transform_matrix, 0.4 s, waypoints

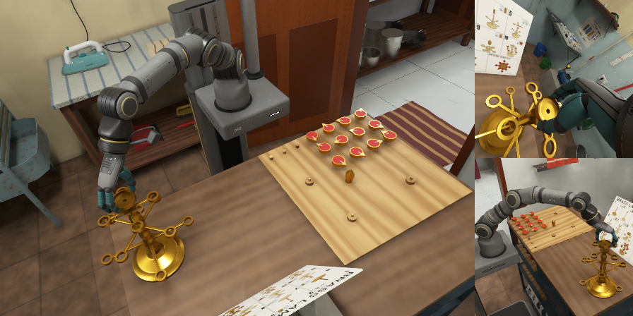R 473 -459 282, 0 0 -100, 61 -79 0, 47, tips 13 9 104, 18 69 105, 4 70 105. Base. Camera 1013 -363 830, -66 24 -71, 44 89 -12
matrix: 0.789 0.615 -0.004 0.473 0.615 -0.789 -0.001 -0.459 -0.004 -0.002 -1.000 0.282; gripper: 0.047; thumb: 0.013 0.009 0.104; index: 0.018 0.069 0.105; middle: 0.004 0.070 0.105
base: 0.000 0.000 0.000

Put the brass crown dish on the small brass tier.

matrix: 0.789 0.615 -0.004 0.473 0.615 -0.789 -0.001 -0.459 -0.004 -0.002 -1.000 0.274; gripper: 0.033; thumb: 0.013 0.023 0.103; index: 0.018 0.061 0.104; middle: 0.004 0.063 0.104
